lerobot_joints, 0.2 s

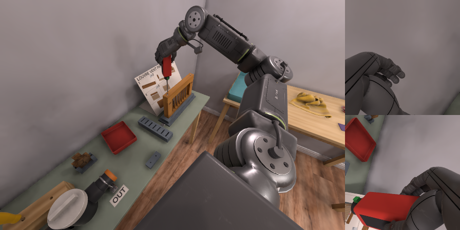R joints 104 81 -80 97 104 -69 -63, 521 -411 1210, 49 -26 -83, 38 92 -7, 35, tips 13 13 105, 15 62 105, 2 61 105, -11 61 102, -23 60 92. L joints 110 77 -85 110 81 -72 29, 517 348 1214, 14 -1 -99, -99 9 -14, 63, tips 13 -2 104, 18 -77 105, 4 -77 105, -11 -77 102, -23 -76 91. Torso joints 769. Base. Head -44 47. Camera 111 -56 1438, 49 -47 -74, -70 -72 0
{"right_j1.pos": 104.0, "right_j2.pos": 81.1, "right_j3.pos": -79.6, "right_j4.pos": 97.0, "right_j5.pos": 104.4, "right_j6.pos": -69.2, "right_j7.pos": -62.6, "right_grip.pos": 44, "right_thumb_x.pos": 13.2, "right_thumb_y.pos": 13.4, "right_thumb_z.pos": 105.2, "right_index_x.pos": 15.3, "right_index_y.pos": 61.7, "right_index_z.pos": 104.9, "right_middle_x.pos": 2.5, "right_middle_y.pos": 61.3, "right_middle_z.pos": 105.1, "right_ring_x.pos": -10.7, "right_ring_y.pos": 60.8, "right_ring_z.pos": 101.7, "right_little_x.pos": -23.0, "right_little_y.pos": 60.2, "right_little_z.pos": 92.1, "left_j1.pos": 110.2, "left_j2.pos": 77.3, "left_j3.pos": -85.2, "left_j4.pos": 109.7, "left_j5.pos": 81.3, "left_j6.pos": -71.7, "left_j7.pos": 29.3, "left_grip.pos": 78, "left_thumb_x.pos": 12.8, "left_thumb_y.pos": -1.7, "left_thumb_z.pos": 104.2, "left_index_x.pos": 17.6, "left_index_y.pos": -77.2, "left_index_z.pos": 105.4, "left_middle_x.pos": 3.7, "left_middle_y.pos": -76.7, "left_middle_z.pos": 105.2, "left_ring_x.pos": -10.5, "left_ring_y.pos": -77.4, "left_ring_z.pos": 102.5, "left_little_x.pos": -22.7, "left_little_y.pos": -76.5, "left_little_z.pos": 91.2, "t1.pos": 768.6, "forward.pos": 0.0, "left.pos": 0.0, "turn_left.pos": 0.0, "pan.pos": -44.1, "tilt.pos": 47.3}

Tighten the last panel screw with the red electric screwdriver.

{"right_j1.pos": 104.0, "right_j2.pos": 81.3, "right_j3.pos": -79.5, "right_j4.pos": 97.2, "right_j5.pos": 104.5, "right_j6.pos": -69.1, "right_j7.pos": -62.6, "right_grip.pos": 25, "right_thumb_x.pos": 13.7, "right_thumb_y.pos": 58.2, "right_thumb_z.pos": 87.1, "right_index_x.pos": 16.8, "right_index_y.pos": 36.6, "right_index_z.pos": 96.3, "right_middle_x.pos": 3.5, "right_middle_y.pos": 47.9, "right_middle_z.pos": 100.7, "right_ring_x.pos": -10.3, "right_ring_y.pos": 56.1, "right_ring_z.pos": 101.0, "right_little_x.pos": -22.9, "right_little_y.pos": 59.3, "right_little_z.pos": 92.1, "left_j1.pos": 110.2, "left_j2.pos": 77.3, "left_j3.pos": -85.2, "left_j4.pos": 109.7, "left_j5.pos": 81.3, "left_j6.pos": -71.7, "left_j7.pos": 29.2, "left_grip.pos": 78, "left_thumb_x.pos": 13.4, "left_thumb_y.pos": -1.1, "left_thumb_z.pos": 104.4, "left_index_x.pos": 17.5, "left_index_y.pos": -77.0, "left_index_z.pos": 105.4, "left_middle_x.pos": 3.7, "left_middle_y.pos": -76.7, "left_middle_z.pos": 105.2, "left_ring_x.pos": -10.6, "left_ring_y.pos": -77.0, "left_ring_z.pos": 102.4, "left_little_x.pos": -23.0, "left_little_y.pos": -78.2, "left_little_z.pos": 90.4, "t1.pos": 768.7, "forward.pos": 0.0, "left.pos": -0.1, "turn_left.pos": 0.0, "pan.pos": -44.0, "tilt.pos": 47.3}
